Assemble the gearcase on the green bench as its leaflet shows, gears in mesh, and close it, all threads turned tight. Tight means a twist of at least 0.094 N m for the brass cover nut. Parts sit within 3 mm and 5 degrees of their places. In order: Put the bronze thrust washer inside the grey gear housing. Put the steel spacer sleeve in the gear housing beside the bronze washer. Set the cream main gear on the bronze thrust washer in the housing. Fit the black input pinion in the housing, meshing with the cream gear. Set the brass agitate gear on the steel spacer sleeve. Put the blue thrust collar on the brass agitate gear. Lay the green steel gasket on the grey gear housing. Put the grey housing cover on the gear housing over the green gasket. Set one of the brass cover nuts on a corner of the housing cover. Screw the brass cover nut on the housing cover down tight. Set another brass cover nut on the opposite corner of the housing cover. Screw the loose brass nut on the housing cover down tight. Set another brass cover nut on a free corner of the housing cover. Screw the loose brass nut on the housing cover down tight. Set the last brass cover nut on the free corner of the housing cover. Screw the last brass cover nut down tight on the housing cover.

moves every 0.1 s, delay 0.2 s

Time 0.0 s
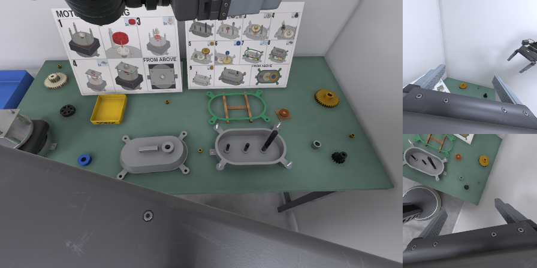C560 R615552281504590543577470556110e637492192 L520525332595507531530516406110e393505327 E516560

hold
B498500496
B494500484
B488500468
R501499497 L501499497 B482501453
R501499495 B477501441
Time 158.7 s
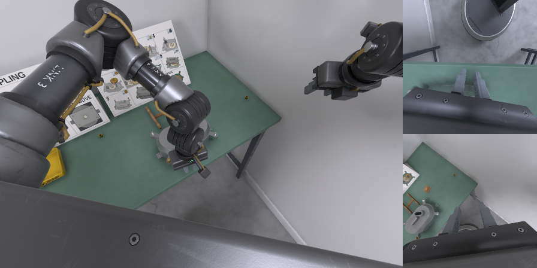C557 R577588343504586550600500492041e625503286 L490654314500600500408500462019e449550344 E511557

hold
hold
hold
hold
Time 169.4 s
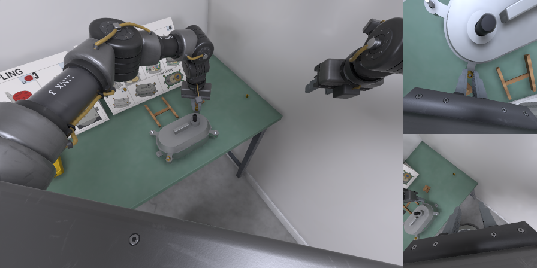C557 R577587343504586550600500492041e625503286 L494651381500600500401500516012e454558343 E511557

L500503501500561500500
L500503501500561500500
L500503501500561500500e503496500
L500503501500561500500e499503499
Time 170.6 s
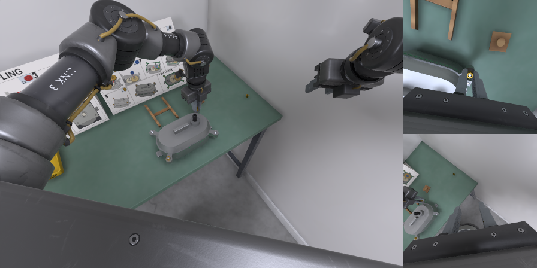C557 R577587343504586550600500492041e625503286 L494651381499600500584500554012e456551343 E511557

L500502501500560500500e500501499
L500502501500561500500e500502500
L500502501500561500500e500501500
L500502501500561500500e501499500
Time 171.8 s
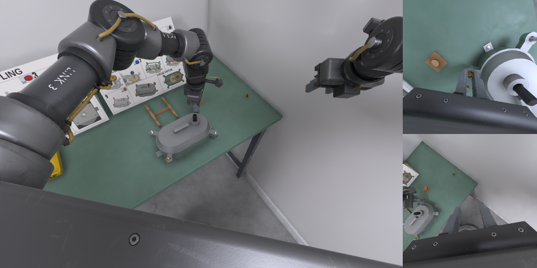C557 R577586343504586550600500492041e625503286 L494651381500600500472500404012e455552343 E511557

hold
hold
hold
L500502501500500500510
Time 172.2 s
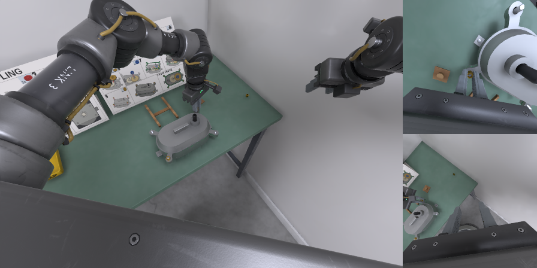C557 R577586343504586550600500492041e625503286 L494651381500600500442500419012e456550343 E511557

L500502501500500500507
hold
hold
L500499500500488500500
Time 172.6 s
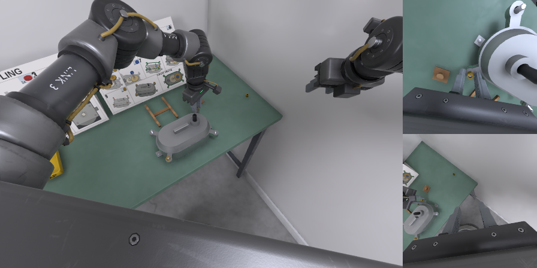C557 R577586343504586550600500492041e625503285 L494652381500600500442500419022e456551343 E511557

L500499499500467500500
L500499500500449500500
L500500500500441500500
L500500500500440500500
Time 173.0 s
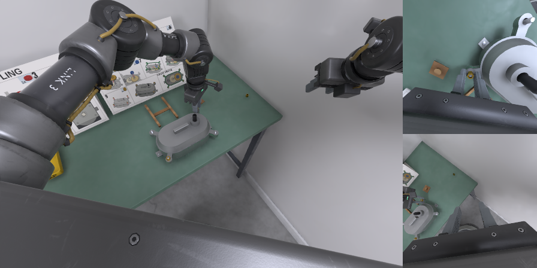C557 R577586343504586550600500492041e625503286 L494652381500600500465500406019e456552343 E511557

L500500500500440500500
L499500500500441500500
L499500500500441500500
L500500500500441500500e498508499
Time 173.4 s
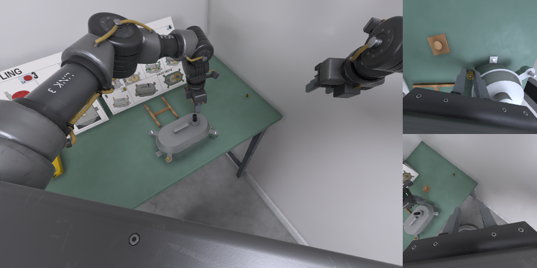C557 R577586343504586550600500492041e625503285 L494651381500600500544500410019e454557343 E511557

L500500500500441500500e500502500
L500500500500440501500e503499499
L501500499500440501500e503499499
L501500499500440500500e502500501
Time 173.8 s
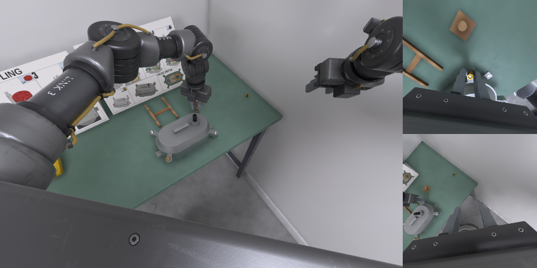C557 R577587343504586550600500492041e625503285 L494652381500600500595500469019e453560343 E511557

L500499500500441500500e500499500
L499499501500440500500e500499500
L499500500500441500500e501500501
L500500499500441500500e499500500
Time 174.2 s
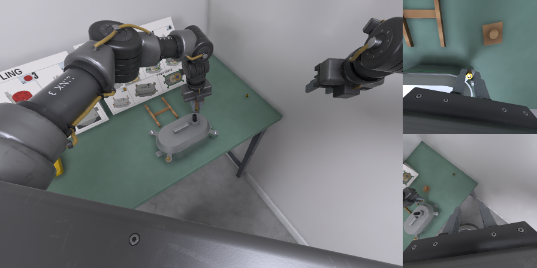C557 R577587343504586550600500492041e625503286 L494652381500600500588500548019e453560343 E511557

L500499499500440500500e500499501
L500500500500440500500
L500500500500440500500e501501500
L500500500500440500500e501499500
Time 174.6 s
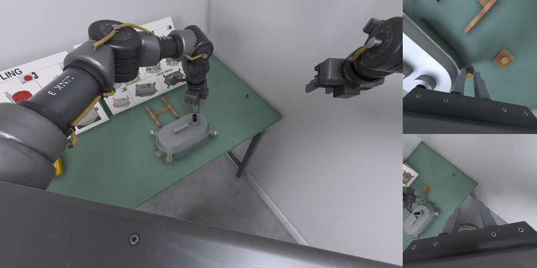C557 R577586343504586550600500492041e625503285 L494651381500600500517500599019e453560343 E511557

L500499500500441500500e500497500
L500500500500440500500e500500500
L500500500500441500500e499500499
L500500499500440500500e500499500
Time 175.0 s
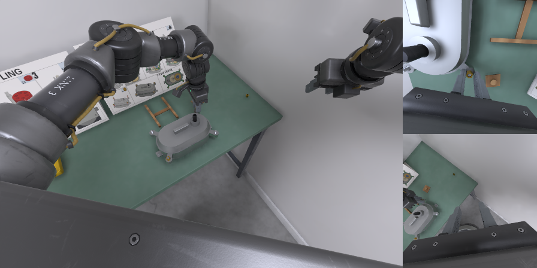C557 R577587343504586550600500492041e625503285 L494652381500600500449500586019e453560343 E511557

L500499499500440500500
L499500500499452500500
L499500500499474500500
L500500500500492500500
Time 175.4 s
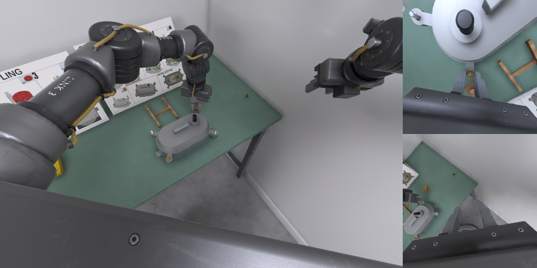C557 R577587343504586550600500492041e625503286 L494652381500600500403500524019e453560343 E511557

hold
hold
L500500500500500500481
hold
hold
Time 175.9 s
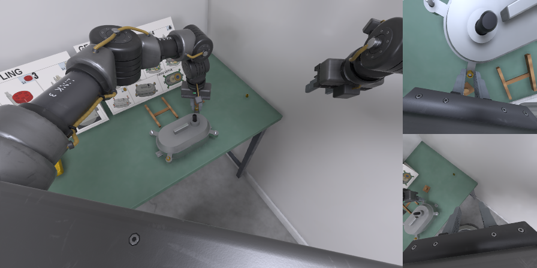C557 R577587343504586550600500492041e625503286 L494652381500600500400500510019e453562342 E511557

hold
L500500499500504500500
L500500499500523500500e500493501
L500500499500544500500
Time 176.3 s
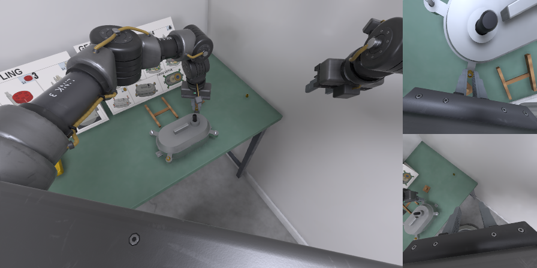C557 R577587343504586550600500492041e625503286 L494652381500600500400500510012e453562342 E511557

L500500499500556500500
L499500499500559500500
L499500500500559500500e503486501
L499500500500560500500
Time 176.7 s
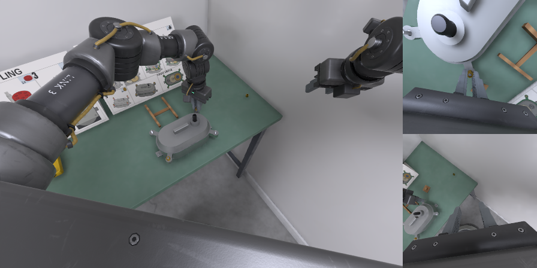C557 R577587343504586550600500492041e625503285 L494652381500600500422500562012e453559343 E511557

L499500500500560500500
L498500500500560500500
L498500501500560500500
L498500501500560500500e503495501
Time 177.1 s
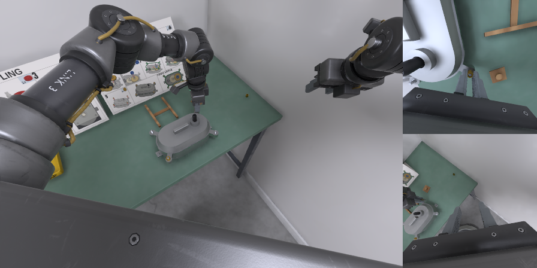C557 R577587343504586550600500492041e625503286 L494652381500600500501500600012e455553343 E511557

L498500501501560501500e501501501
L498500502501559500500e498503501
L499500502501559500500e499500500
L499500502501559500500e501498501
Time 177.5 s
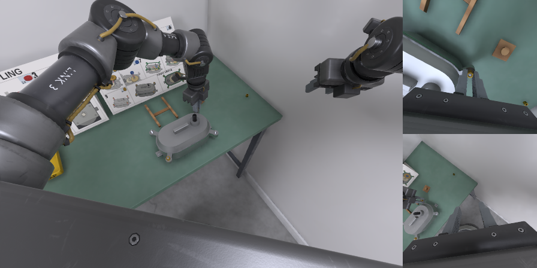C557 R577587343504586550600500492041e625503286 L494652381500600500566500575012e455551343 E511557

L499500503501559500500e500500500
L499500503501559500500e499501501
L500500503501560500500e500502501
L500500503501560500500
